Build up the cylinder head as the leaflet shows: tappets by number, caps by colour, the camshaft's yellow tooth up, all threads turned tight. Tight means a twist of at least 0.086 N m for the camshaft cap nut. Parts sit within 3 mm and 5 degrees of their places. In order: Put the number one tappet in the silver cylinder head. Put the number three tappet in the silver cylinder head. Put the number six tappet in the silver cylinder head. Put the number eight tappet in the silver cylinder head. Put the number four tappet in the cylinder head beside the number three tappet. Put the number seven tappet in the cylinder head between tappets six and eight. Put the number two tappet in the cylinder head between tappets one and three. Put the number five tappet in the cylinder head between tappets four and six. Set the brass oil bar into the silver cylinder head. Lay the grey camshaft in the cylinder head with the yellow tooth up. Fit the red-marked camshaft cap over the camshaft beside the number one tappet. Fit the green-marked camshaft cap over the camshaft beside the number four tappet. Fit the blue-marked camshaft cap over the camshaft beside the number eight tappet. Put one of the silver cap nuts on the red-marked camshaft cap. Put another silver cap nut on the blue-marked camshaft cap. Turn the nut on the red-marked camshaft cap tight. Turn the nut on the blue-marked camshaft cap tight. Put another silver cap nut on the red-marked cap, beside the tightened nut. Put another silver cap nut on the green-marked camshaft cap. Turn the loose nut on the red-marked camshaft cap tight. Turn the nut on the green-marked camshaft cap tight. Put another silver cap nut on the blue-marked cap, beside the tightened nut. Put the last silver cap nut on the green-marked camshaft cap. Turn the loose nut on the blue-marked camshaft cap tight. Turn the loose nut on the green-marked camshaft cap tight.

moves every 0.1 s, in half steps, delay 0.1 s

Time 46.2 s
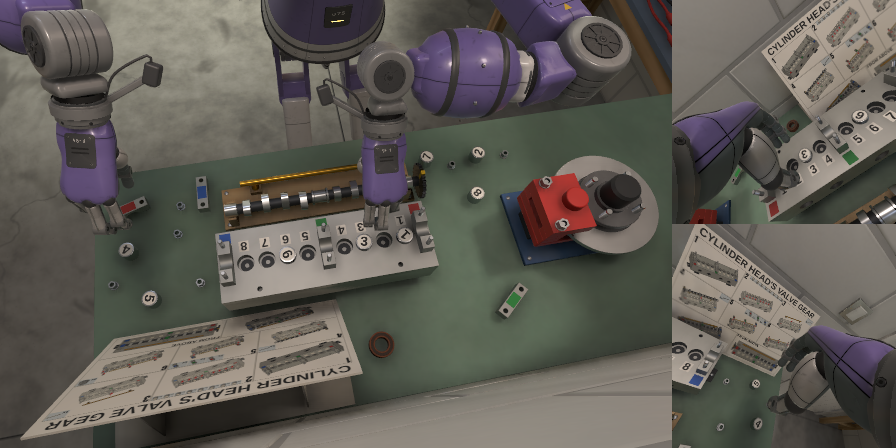C569 R426651311490599501499501400047t515515624i524576626m506577625r491540566e381607392 L520670323500600499489501599045t515483624i524424625m507424625r490460566e593627362

R464576503502514508500t500507499i500498499m500496499r500500499 L610510549502520500500e611502610
R464576503502514508500t500498500i500503500m500501500r500500501 L605516545502520500500e599502622
R464578503500514508500 L607522545500520500500e588502637
R464572503500514508500 L605526545500520500500e571496645
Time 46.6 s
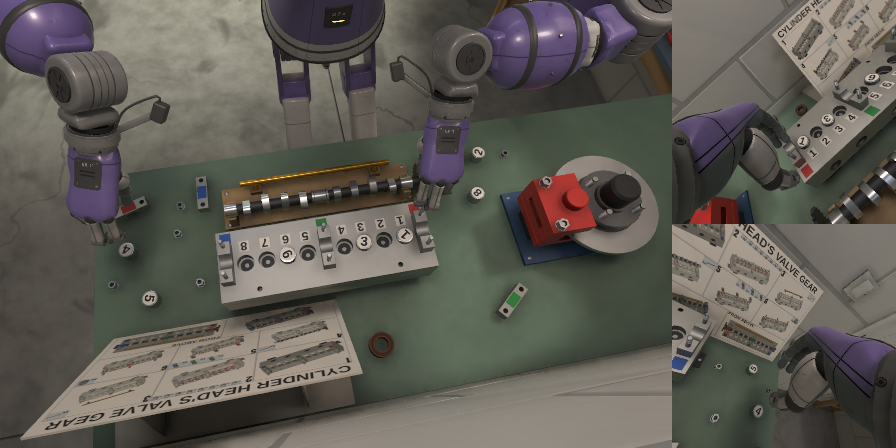C569 R419667312485599504489502401038t515521624i523574625m506574625r490540566e381606393 L543672333500600500503500600045t515483624i524424625m507424625r490460566e615628384

R466576505502514508500 L602538546502518500500
R466572503500514508500 L599544543500518500500
R464578501500514508500 L594560540500520500500
R464576501500514508500 L585572535500520500500
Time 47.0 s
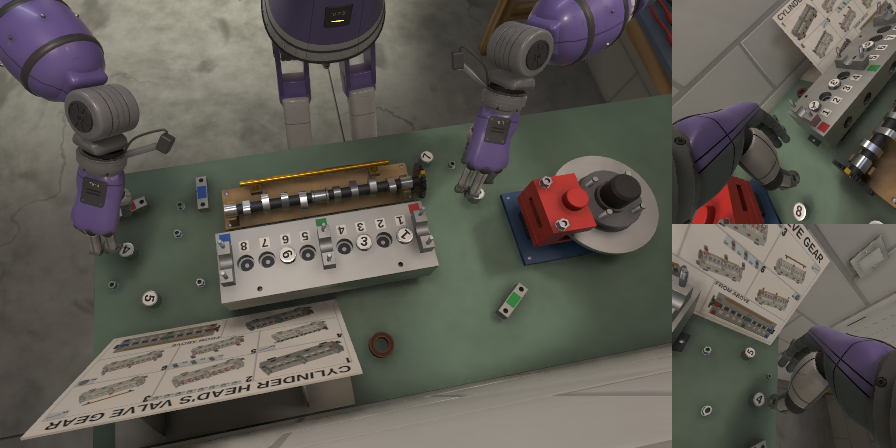C569 R412682313481598506479501402043t515518624i523576625m507576625r490540566e381611391 L563679342500600500517500599045t515483624i524424625m507424625r490460566e628627413

R466572503499514506500 L565582527502518500500
R470566502499512506500 L543590518500518500500
R478546501501508504500 L522570510500512500500
R490522500500504502500 L511536504500506500500
